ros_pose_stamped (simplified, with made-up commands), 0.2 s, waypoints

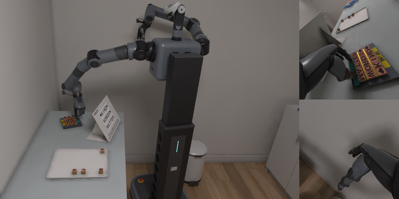R 499 86 550, 0 0 -100, 100 0 0, 96, tips 17 -13 122, 29 106 123, 6 107 125, -18 107 121. L 253 603 45, -1 8 -100, 95 30 2, 21, tips 17 -20 123, 26 -71 125, 6 -45 63, -14 -43 57. Base. Camera -1387 691 959, 85 -32 -42, -32 -94 8
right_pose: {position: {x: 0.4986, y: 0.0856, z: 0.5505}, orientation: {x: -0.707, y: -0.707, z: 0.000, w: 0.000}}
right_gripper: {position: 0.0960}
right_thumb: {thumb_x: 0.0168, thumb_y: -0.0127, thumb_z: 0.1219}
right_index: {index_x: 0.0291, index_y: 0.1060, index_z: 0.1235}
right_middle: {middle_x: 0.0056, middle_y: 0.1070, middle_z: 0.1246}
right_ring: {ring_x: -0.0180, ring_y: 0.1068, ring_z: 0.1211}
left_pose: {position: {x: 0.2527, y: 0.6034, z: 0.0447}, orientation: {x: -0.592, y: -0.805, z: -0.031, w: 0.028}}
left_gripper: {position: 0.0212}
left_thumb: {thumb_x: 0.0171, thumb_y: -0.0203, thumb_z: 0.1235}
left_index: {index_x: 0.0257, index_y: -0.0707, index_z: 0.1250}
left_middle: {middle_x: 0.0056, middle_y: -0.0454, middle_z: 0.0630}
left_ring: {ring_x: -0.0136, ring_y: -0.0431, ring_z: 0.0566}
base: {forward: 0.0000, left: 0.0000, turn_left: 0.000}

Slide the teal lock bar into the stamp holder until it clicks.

right_pose: {position: {x: 0.4980, y: 0.0856, z: 0.5507}, orientation: {x: -0.707, y: -0.707, z: 0.000, w: 0.000}}
left_pose: {position: {x: 0.2514, y: 0.6039, z: 0.0435}, orientation: {x: -0.591, y: -0.806, z: -0.038, w: 0.012}}
left_gripper: {position: 0.0061}
left_thumb: {thumb_x: 0.0191, thumb_y: -0.0363, thumb_z: 0.1205}
left_index: {index_x: 0.0237, index_y: -0.0547, index_z: 0.1210}
left_middle: {middle_x: 0.0056, middle_y: -0.0454, middle_z: 0.0629}
left_ring: {ring_x: -0.0135, ring_y: -0.0432, ring_z: 0.0566}
base: {forward: 0.0001, left: 0.0001, turn_left: 0.000}
